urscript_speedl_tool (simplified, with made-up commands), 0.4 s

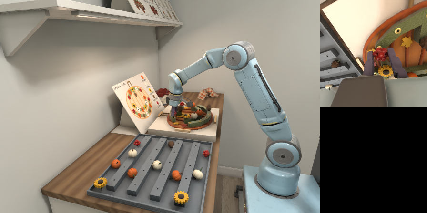R 55 406 1010, -12 99 6, 42 0 91, 30. Base. Camera 1363, -1 34 94, 100 4 0

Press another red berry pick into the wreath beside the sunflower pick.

speedl(in_tool([-0.002, 0.000, 0.011, 0.00, 0.00, 0.00]), a=5)
rq_move(253)
set_base([0.000, 0.000, 0.000])
